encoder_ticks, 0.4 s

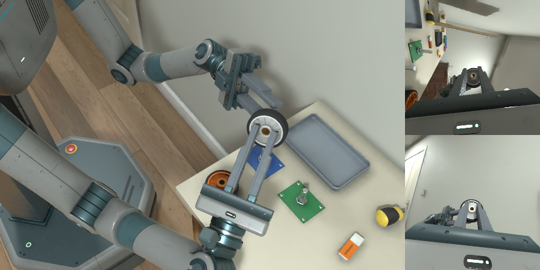R joints 26 0 24 92 109 -87 118, 636 -168 1017, 23 85 47, 97 -26 -1, 23. L joints 17 -1 -20 110 64 -35 -117, 648 -89 988, 59 -77 24, 10 36 93, 32. Torso joints 639. Camera 614 -619 1619, -12 58 -81, 98 18 -1
2346,2047,2318,3090,3283,1053,3388,23,2244,2038,1821,3302,2773,1650,714,32,639

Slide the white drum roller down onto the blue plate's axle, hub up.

2346,2046,2318,3090,3284,1053,3388,0,2249,1996,1815,3297,2721,1637,731,32,639
